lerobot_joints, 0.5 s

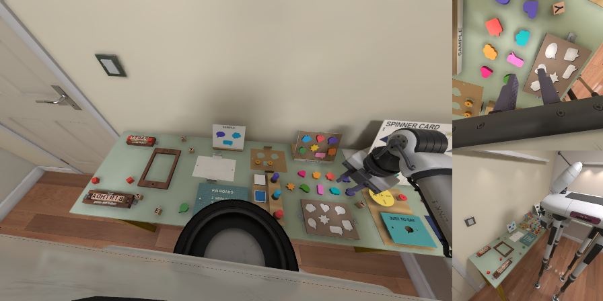R joints 113 89 -83 114 -87 97 -122, 491 -369 124, 0 1 -100, -83 -55 -1, 33. Torso joints 521. Base. Head 7 54. Camera 242 9 605, 58 7 -81, 12 -99 0
{"j1.pos": 112.7, "j2.pos": 89.0, "j3.pos": -82.6, "j4.pos": 114.2, "j5.pos": -87.3, "j6.pos": 97.1, "j7.pos": -122.1, "grip.pos": 30, "t1.pos": 521.2, "forward.pos": 0.0, "left.pos": 0.0, "turn_left.pos": 0.0, "pan.pos": 6.9, "tilt.pos": 54.3}

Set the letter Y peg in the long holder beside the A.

{"j1.pos": 112.9, "j2.pos": 86.5, "j3.pos": -87.8, "j4.pos": 97.3, "j5.pos": -93.4, "j6.pos": 93.0, "j7.pos": -141.3, "grip.pos": 30, "t1.pos": 521.1, "forward.pos": 0.0, "left.pos": 0.0, "turn_left.pos": 0.0, "pan.pos": 6.9, "tilt.pos": 54.3}
